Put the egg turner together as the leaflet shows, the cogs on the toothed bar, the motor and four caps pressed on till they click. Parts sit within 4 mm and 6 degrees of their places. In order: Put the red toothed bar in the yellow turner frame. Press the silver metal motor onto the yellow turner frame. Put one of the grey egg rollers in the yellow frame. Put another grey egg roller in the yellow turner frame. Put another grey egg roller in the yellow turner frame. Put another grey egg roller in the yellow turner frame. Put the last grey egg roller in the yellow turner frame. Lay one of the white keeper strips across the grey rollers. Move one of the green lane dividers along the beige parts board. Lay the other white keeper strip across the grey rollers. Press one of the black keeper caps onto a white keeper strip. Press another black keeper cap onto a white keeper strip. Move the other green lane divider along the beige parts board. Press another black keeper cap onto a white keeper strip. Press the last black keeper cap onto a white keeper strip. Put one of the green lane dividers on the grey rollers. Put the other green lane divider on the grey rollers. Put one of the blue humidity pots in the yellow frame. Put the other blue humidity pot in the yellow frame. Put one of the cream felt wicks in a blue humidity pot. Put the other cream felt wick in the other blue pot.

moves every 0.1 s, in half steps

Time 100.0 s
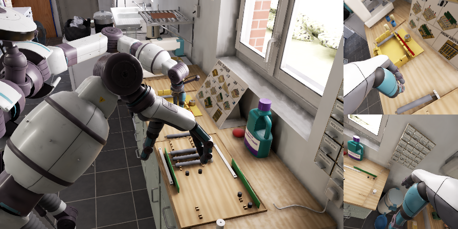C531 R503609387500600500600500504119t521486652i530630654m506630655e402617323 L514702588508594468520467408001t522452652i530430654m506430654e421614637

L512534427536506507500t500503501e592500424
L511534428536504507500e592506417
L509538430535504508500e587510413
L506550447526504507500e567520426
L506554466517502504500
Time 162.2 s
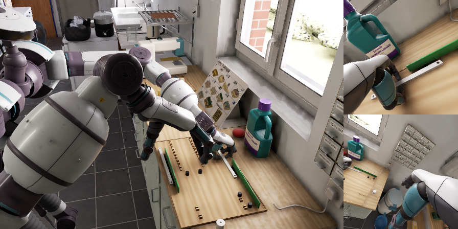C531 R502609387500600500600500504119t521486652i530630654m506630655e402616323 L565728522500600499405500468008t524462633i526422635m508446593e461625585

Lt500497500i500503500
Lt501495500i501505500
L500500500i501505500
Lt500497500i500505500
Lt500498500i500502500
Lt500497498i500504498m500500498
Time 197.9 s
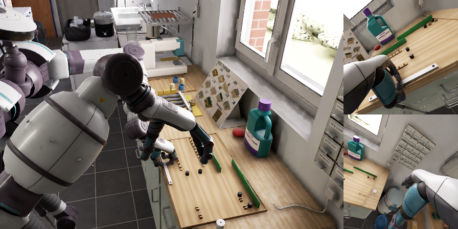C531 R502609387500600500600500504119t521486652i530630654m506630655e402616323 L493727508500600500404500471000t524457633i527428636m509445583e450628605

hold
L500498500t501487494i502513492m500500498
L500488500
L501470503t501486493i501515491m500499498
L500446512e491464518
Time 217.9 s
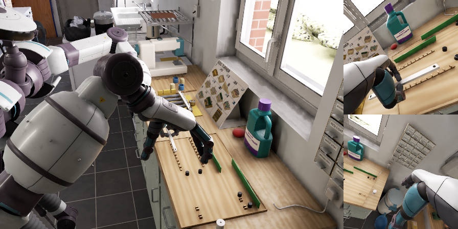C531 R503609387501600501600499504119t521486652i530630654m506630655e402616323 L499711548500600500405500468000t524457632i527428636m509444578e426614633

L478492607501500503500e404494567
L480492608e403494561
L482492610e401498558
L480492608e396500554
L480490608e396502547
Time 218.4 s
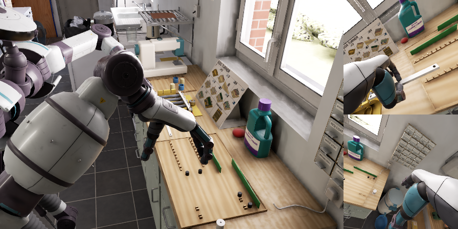C531 R503609387500600501600500504119t521486652i530630654m506630655e402616323 L493709576499600500405499468000t524457632i527428636m509444578e400613649

L480490608e399502539
L480494608e399508535
L480492608e401512529
L480490608e404510524
L480492608501500498500e410508518
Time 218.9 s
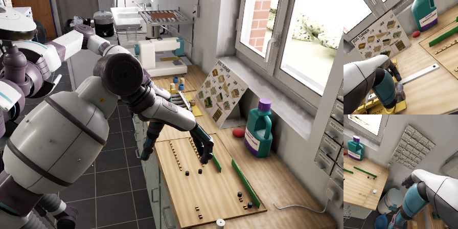C531 R503609387500600501600500504119t521486652i530630654m506630655e401616323 L488707604499600500405499468000t524457632i527428636m509444578e374615657

L480492608
L480490608
L480492608500502500500
L480492608
L481494607
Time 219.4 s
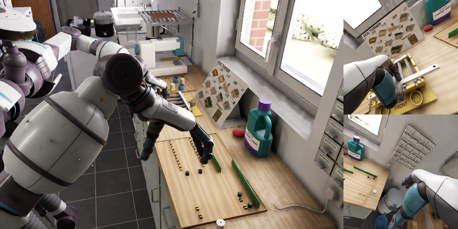C531 R503609387500600501600500504119t521486652i530630654m506630655e401616323 L483705632500600500405500470000t524457632i527428636m509444578e354618659

L483506589
L488520566
L494528534
L499526513
L500516500
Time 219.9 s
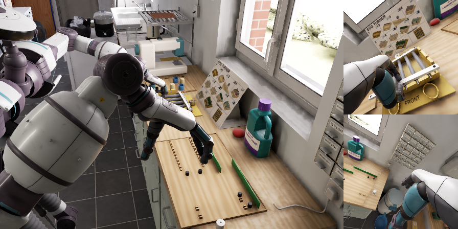C531 R503609387500600500600500504119t521486652i530630654m506630655e402616323 L481710644500600500405500469000t524457632i527428636m509444578e348619659

hold
hold
hold
hold
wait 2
L501502498501498498500t503487495i503515491
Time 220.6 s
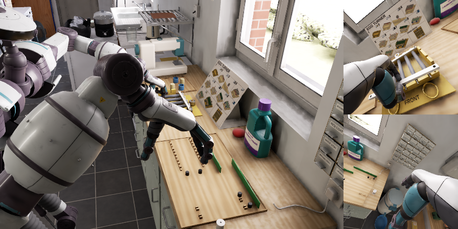C531 R503609387500600500600500504119t521486652i530630654m506630655e402616323 L480710644500600500405500469000t524457632i527428636m509444578e348620659

L501502498500498496500
L501504498502496494500
L502506501503494492500
L503506499504496491500
L501504498503498492500
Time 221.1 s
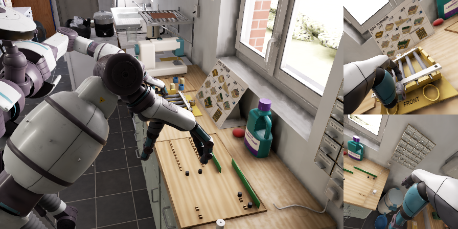C531 R503609387500600500600500504119t521486652i530630654m506630655e402616323 L481711644505600502406506466000t525457633i531429636m509444578e348620659

L500502500500498496500
hold
hold
hold
hold
Lt503487494
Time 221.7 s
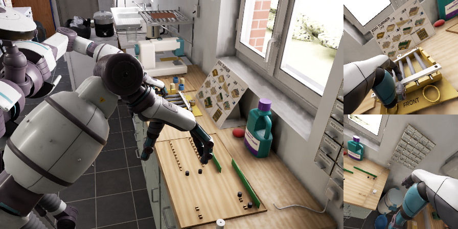C531 R503609387500600500600500504119t521486652i530630654m506630655e402616323 L481711644507600503407508465000t525457633i531429636m509444578e347620659

hold
hold
L500500500502500501500
L500502500502500504500
L501502498504500505500
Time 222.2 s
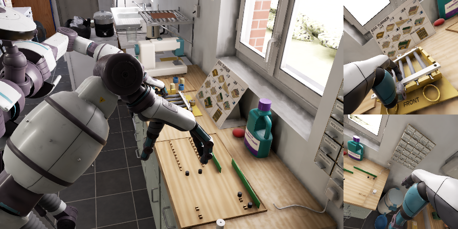C531 R503609387500600500600500504119t521486652i530630654m506630655e402616323 L481712644506600504406507465000t526457633i531429636m509444578e348620659

L500502500506498506500
L499500502504494505500
L501500503503492502500
L501504503502492501500
L499508502
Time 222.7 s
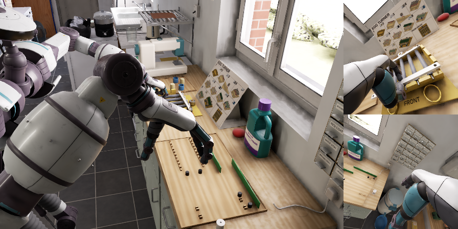C531 R503609387500600500600500504119t521486652i530630654m506630655e402616323 L481712645503600507408505461000t526457633i531429636m509444578e350619659

L500510500
L500510500
L498512499
L498516499
L502500501
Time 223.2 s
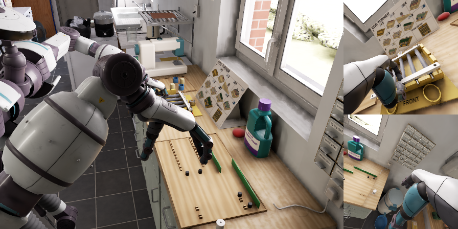C531 R502609387500600501600500504119t521486652i530630654m506630655e402616323 L481713645503600507408505461000t526457633i531429635m509444578e351619659

L500500500
Lt504486494
hold
hold
hold
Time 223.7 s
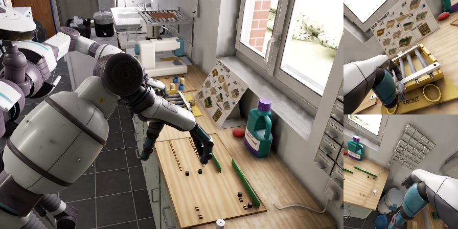C531 R502609387500600500600500504119t521486652i530630654m506630655e402616323 L481713645503600507408505461000t526457633i531429635m509444578e351619659

L500496500
L500488500
L500484500
L500484500
L500490500
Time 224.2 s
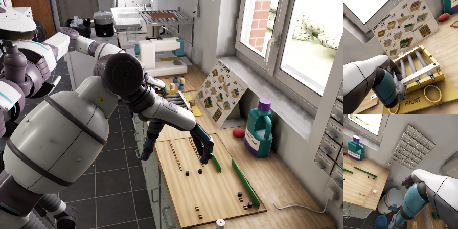C531 R503609387500600500600500504119t521486652i530630654m506630655e402616323 L481710645503600507408505461000t527457633i531429635m509444578e350619659

L500496500
hold
hold
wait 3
L500502500500502500500
L500506500500504500500
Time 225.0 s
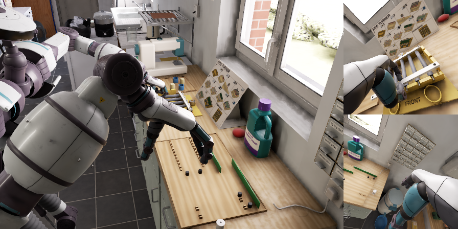C531 R503609387500600500600500504119t521486652i530630654m506630655e402616323 L481710645503600507408505461000t527457633i531429635m509444578e350619659

L499508502499508502500
L501510503499508502500
L501510503500506500500
L500512500500504500500
L501512498
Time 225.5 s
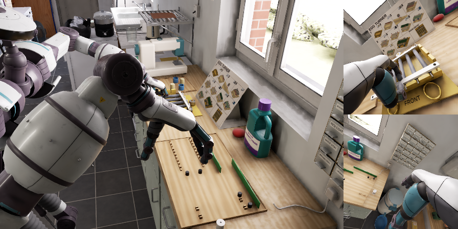C531 R503609387500600500600500504119t521486652i530630654m506630655e402616323 L481713645502600506406504466000t527457633i531429635m509444578e350619659

L501512498
L500512500
L500510500
L500510500
L500510500
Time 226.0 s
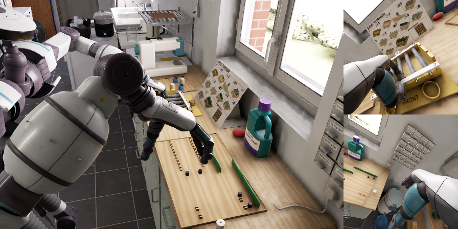C531 R503609387500600500600500504119t521486652i530630654m506630655e402616323 L481716645502600506406504466000t527457633i531429635m509444578e351619659

L500512500
L500510500
L500510500
L500508500t504486494
hold
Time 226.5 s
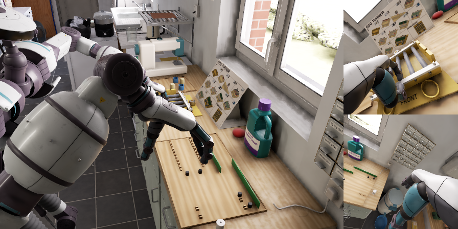C531 R503609387500600500600500504119t521486652i530630654m506630655e402616323 L481718645502600506406504466000t527457633i531429635m509444578e352619659

L500502500
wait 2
Lt502493497i499509495
Lt500501500i500501500
Li500499500
hold
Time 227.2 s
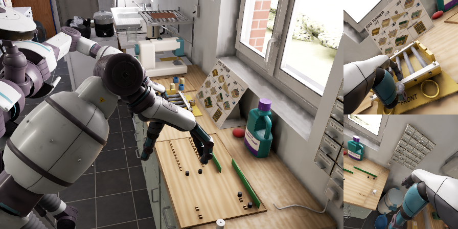C531 R503609387500600500600500504119t521486652i530630654m506630655e402616323 L481719645502600506406504466002t527459633i531428636m509444578e352619659

Lt500501500i500499500
Li500499500
Lt501504500i501496500
Lt501505500
Lt500503500i500496500m500500502
Lt498500500i498498500m500501507
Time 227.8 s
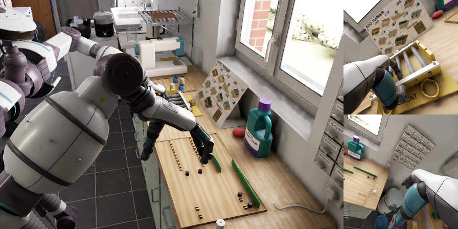C531 R503609387500600500600500504119t521486652i530630654m506630655e402616323 L481719645502600506406504466009t528463633i532423636m509444580e352619659

Lt497499500i496499500
Lm500500507
Li497500500m500500507
Li498500500m500500507
hold
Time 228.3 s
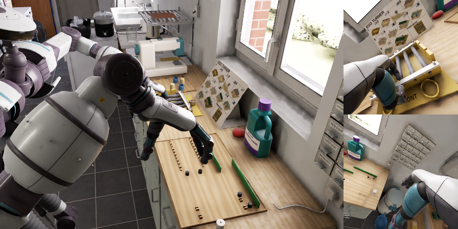C531 R503609387500600500600500504119t521486652i530630654m506630655e402616323 L481719645502600506406504466008t525462633i527422636m509445592e352619659

L500496500t499500500
L500486500
L500472500
L499458502
L498458499
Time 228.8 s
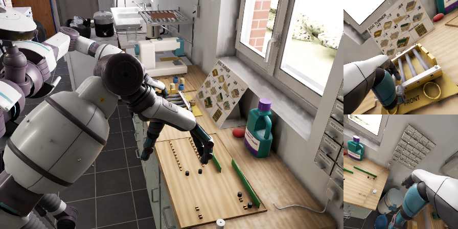C531 R503609387500600500600500504119t521486652i530630654m506630655e402616323 L481712645502600506406504466008t524462633i527422636m509445593e350619659

L500466500
L500480500
hold
hold
hold
hold
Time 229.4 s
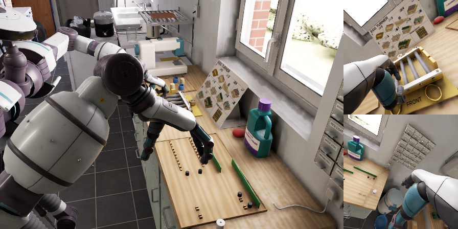C531 R503609387500600500600500504119t521486652i530630654m506630655e402616323 L481709645502600506406504466008t524462633i527422636m509445593e348619659

Lt500501501i499498502m500500501
Lt501508510i498488512m499499514
Lt501527519i500469519m498486539
Lt498542518i503457515m497450556
Lt500540509i505464505m498435546
Lt498524500i504484499m499447520
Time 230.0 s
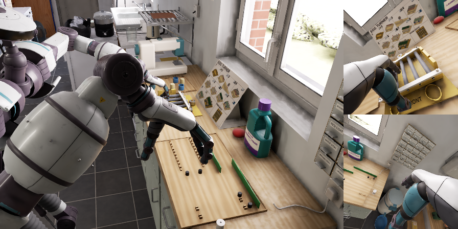C531 R503609387500600500600500504119t521486652i530630654m506630655e402616323 L481709645502600506406504466093t523503654i528376655m506403652e349619659

Lt498511498i502494499m500472502
Li501497499m500485499
hold
hold
hold
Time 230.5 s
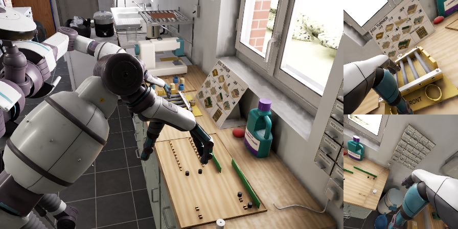C531 R503609387500600500600500504119t521486652i530630654m506630655e402616323 L481709645502600506406504466119t521514652i530371654m506370655e348619659

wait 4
L501488498t500495501i500504501m500501500
L502478494t500491501i500507501m500504500
L505470470t500489501i500510501m500508500
L512474441t500489500i500510500m500510500
L520484413499500502500t500489500i500510500m500511500
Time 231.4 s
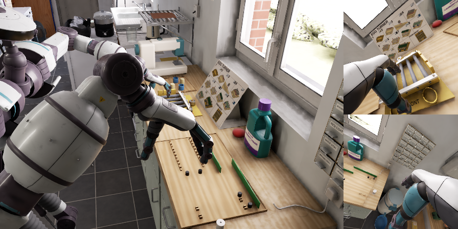C531 R502609387500600500600500504119t521486652i530630654m506630655e402616323 L482703639503600506406504466101t522502653i530382655m506378654e350619659

L524498396497500501500t500489500i500510500m500511500
L525504388t500489500i500510500m500511500
L525504388t500489500i500511500m500511500e577490495
L524504389499500502500t500489500i500511500m500511500e585488490
L524500389t500489500i500511500m500511500e590486486
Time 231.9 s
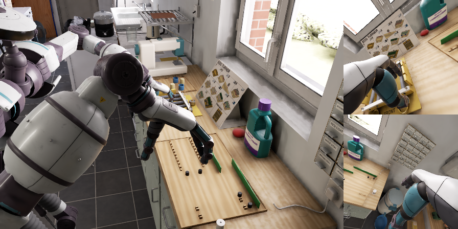C531 R503609387500600500600500504119t521486652i530630654m506630655e402616323 L489703611502600505406504466067t522485653i530399655m506395654e368617658

L522506388498502503500t500491500i500511500m500511500e592490483
L525504388497502501500t500492500i500511500m500511500e596492476
L524504389t500492500i500511500m500511500e597494472
L524502389t500491500i500506500m500511500e600494467
L522504388499500502500t500493500i500505500m500505500e600498462
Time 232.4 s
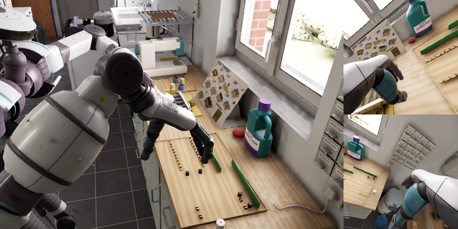C531 R503609387500600500600500504119t521486652i530630654m506630655e402616323 L495704582502600503406503466037t521471653i530415655m506413655e392615652

L522506388t500497500m500505500e603498455
L525502388497500501500t500501500m500501500e602496449
L524506389t500496499i500504499m500503499e601500444
L524504389t500499500i500500499m500501500e597504439
L525498388t500497500i500502500m500501500e596500433
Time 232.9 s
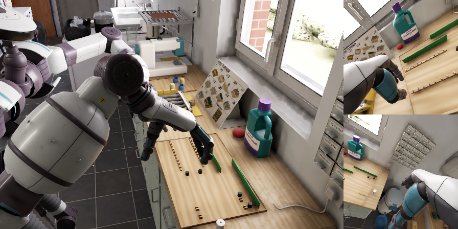C531 R503609387500600500600500504119t521486652i530630654m506630655e402616323 L501705554501600502406502466027t522466653i530419654m506417654e419615638

L522504388t500501500i500498500e593502429
L522506388497502501500e587508425
L526502390t500501500e580508421
L523504391e578508417
L522504388e574512412
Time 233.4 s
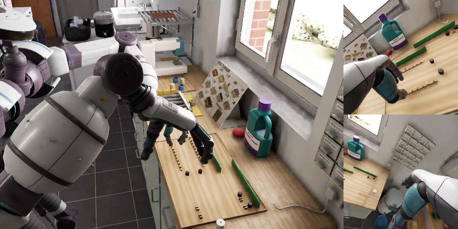C531 R503609387500600500600500504119t521486652i530630654m506630655e402616323 L507707525500600501406501467029t521467653i530418654m506417654e441616618

L522504388e569512409
L524502389497500501500e562510407
L523506391e557512408
L521506401e548514414
L517510418e537514428
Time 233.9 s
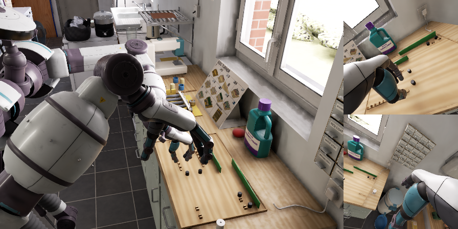C531 R503609387500600500600500504119t521486652i530630654m506630655e401616323 L513708497499600500406500467029t521467653i530418654m506418654e457619594

L511518450498500499500e522516455
L505520477
L499514497
L499506502
hold
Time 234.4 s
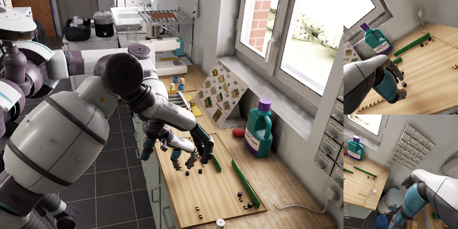C531 R503609387500600500600500504119t521486652i530630654m506630655e402616323 L515711490500600499406500467029t521467653i530418654m506418654e460622588

hold
hold
hold
hold
hold
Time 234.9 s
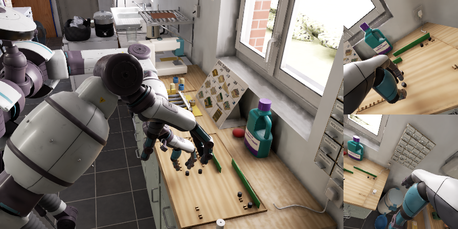C531 R503609387500600500600500504119t521486652i530630654m506630655e402616323 L515711490500600499406500467029t521467653i530418654m506418654e460622588

L508508503
L516518505
L522530507
L523536508
L516536505e502514494
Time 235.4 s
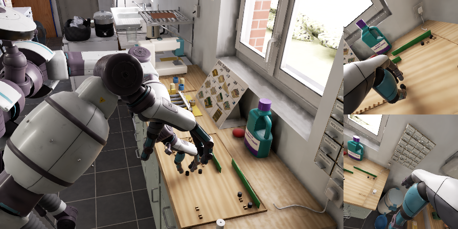C531 R503609387500600500600500504119t521486652i530630654m506630655e402616323 L519718491500600499406499467029t521467653i530417654m506418654e460625587

L505530503
L500514500
hold
hold
hold
L500502500
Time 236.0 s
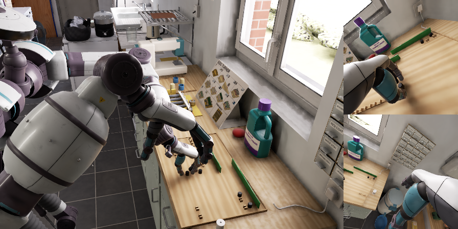C531 R502609387500600500600500504119t521486652i530630654m506630655e402616323 L519721491500600499406500467029t521467653i530418654m506418654e460627587

L502504501
L502504501
L500504500
L498506499
L500508500
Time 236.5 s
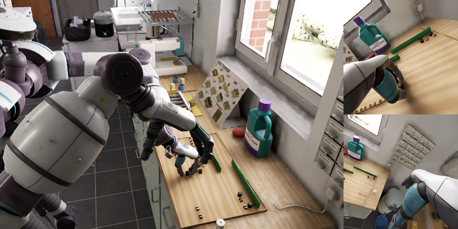C531 R503609387500600500600500504119t521486652i530630654m506630655e402616323 L519722492500600499406500467029t521467653i530418654m506418654e460628586

L500510500
L500510500
L500500500
hold
hold
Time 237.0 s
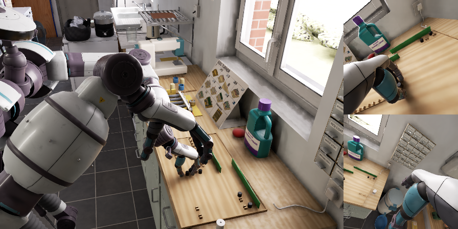C531 R502609387500600500600500504119t521486652i530630654m506630655e402616323 L519723492500600499406500467029t521467653i530417654m506418654e460628586

hold
hold
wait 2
L500498500503500499500t500499500m500501500
Lt500496500i500503500m500505500
hold
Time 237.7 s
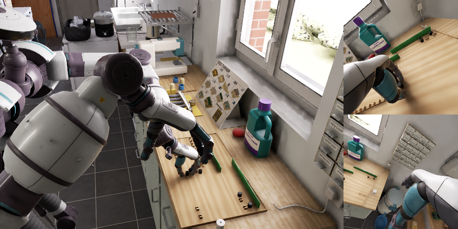C531 R503609387500600500600500504119t521486652i530630654m506630655e402616323 L519722492500600501406500467027t522466653i530418654m506419654e461628586

Lt500496500i500503500m500505500
Lt500497500i500503500m500505500
Lt500497500i500503500m500505500
Lt500497500i500503500m500505500
Lt500496500i500504500m500505500
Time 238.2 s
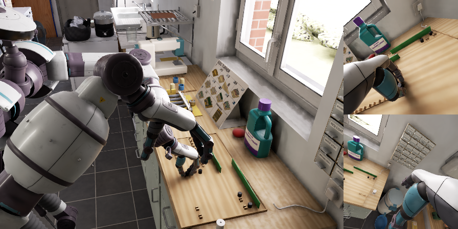C531 R503609387500600500600500504119t521486652i530630654m506630655e402616323 L519722492500600501406500467015t522460653i530423654m506427654e461628586

Lm500505500
Lt499501500i500504500m500501500
Li500504500
Li500504500
Li500504500
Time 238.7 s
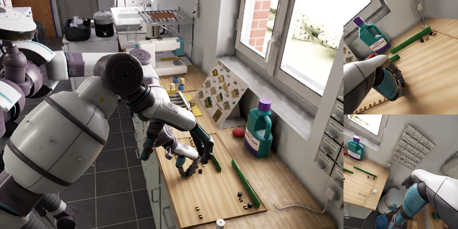C531 R503609387500600500600500504119t521486652i530630654m506630655e402616323 L519722492500600501406500467012t521461653i530429654m506429655e461628586

Lt500497500i500500499m500501500
Lt501492498i500502499m500503499
hold
Li500503499
Lt500494498i500505498m500503498
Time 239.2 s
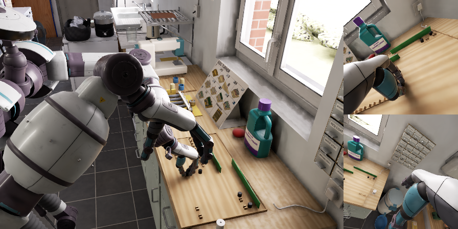C531 R503609387500600500600500504119t521486652i530630654m506630655e402616323 L519722492500600501406500467008t522458653i530429654m505430655e461628586

Lt500493498
Lm501504498
Lm501503499
hold
L500498500
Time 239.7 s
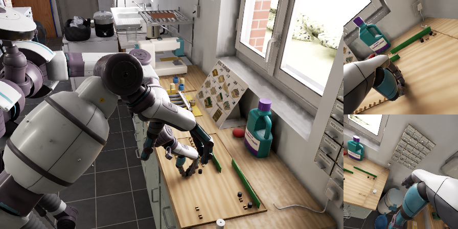C531 R503609387500600500600500504119t521486652i530630654m506630655e402616323 L519722492500600501406500467008t522458653i530430654m506430654e461628586

L500488500
L499474502
L495452511500504500500
L493440526500508500500e487458539
L484452561500516500500t500492498e467456574
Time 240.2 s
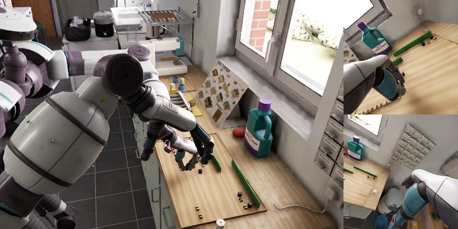C531 R503609387500600501600500504119t521486652i530630654m506630655e402616323 L519713494501600500405501469008t522458653i530430654m506430654e459623590

L478474593500524500500t500491498i499505499e445468603
L472488613499528502500t500490497m500504498e427478620
L471492615499528502500t500489497i500507498m500505498e419480619
L471494615499528502500e410482613
L473492611499528502500e403482606
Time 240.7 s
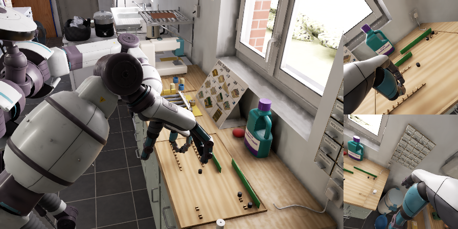C531 R503609387500600501600500504119t521486652i530630654m506630655e402616323 L512709520501600500400501492007t522458653i530430654m506430654e441616618

L472494610499530502500e398484599
L472494613500530500500e393484593
L471494615500528500500e391486584
L474492614499528502500e393484574
L472494613501528503500e394486565
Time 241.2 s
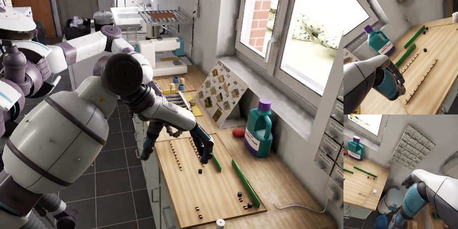C531 R503609387500600501600499504119t521486652i530630654m506630655e401616323 L504707549501600500402501519007t522458653i530430654m506430654e414612641

L473494611499528502500e394490558
L473490611499528502500e398490548
L472496613499528502500e402494541
L475492612500530500500e410500532
L475494612502530501500e419504526
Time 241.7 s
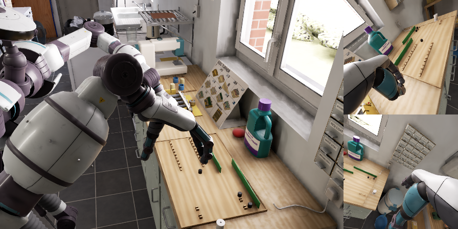C531 R502609387500600501600500504119t521486652i530630654m506630655e401616323 L497705578501600500410501543007t522458653i530430654m506430654e388611653

L473492611501528503500e421516523
L472496613501528503500e426526519
L472494613499528502500e436522514
L472492613499530502500
L473492611501530503500
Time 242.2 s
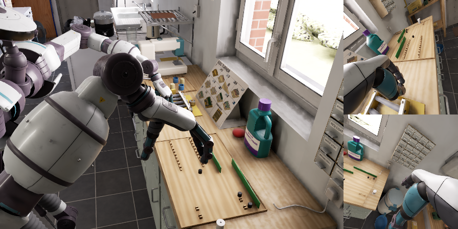C531 R502609387500600501600499504119t521486652i530630654m506630655e402616323 L490703607501600500424501565007t522458653i530430654m506430654e369615658

L473494611501530503500
L473494611501528503500
L473494611501528503500
L473494611501528503500
L473494611501530503500
